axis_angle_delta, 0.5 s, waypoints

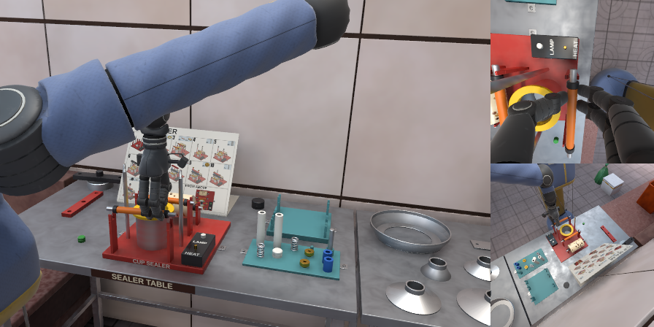R 515 -260 167, 0 -1 -100, -100 0 0, 12, tips 0 -17 175, 15 16 178, -15 17 178. Base. Camera -452 -701 659, 93 20 -32, 22 -97 4

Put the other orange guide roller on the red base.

position: -0.1 0.0 -0.3; rotation: 0.86 0.13 0.49 1.0; gripper: 0.0; thumb: 0.0 2.0 -0.9; index: 0.0 -1.7 -0.7; middle: 0.0 -1.9 -0.8
base: 0.0 0.1 0.0
